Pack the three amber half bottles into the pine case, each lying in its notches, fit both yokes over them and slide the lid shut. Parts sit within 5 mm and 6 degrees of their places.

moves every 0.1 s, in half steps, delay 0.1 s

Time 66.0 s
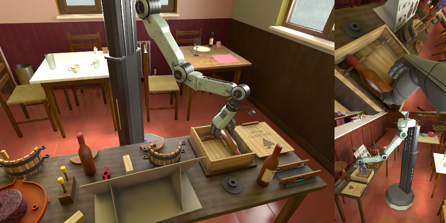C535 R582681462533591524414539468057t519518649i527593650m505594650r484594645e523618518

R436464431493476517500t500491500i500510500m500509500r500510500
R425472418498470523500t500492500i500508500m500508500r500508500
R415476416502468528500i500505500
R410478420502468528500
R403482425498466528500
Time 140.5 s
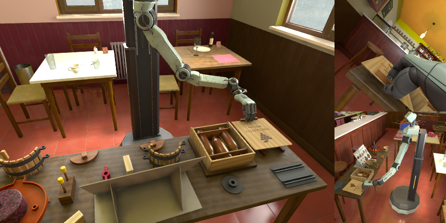C535 R632689510511586450533450420011t520539648i527571649m505567651r483568645e527642572

R437456558490500503500
R427466555493500502500t500520494i500489497
R418472554
R413480550497502500500t500522493i500488496m500490495r501498500
R410488548
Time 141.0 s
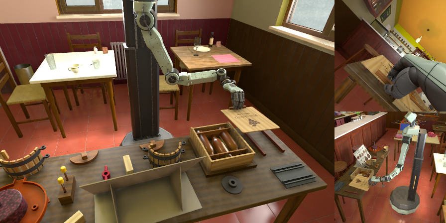C535 R614677525510584446535446423010t520539648i527571650m506567651r483568645e508653579

R407494546500504500500t501524492i500486495m500489495
R405498542
R404502539502502501500t501526491i500486494r500497499
R404504539503502500500
R403502538504502501500t501527489i499485493m501489494
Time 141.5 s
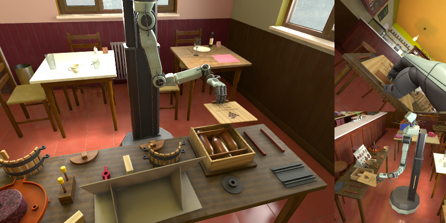C535 R588676537510584446533446422010t520539649i527570650m505567651r484567645e484660581

R404500536506502502500t501529489i499484494
R402498535507500500500
R402494532510500500500t501530488i500483493m502488494
R411494524510498500500
R425496514509498502500t501532487i500482492r500497499
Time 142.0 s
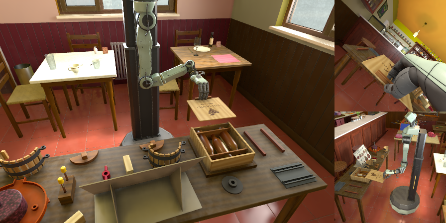C535 R561675548511587453533452419009t520540648i526570649m505566650r484566645e460662577

R448502504508498503500
R471510496t501534486i500482493m500487494
R489510492t501535485i499481492r501496499
R498508493500502500500
R501506496t502536484i499480491m501487493
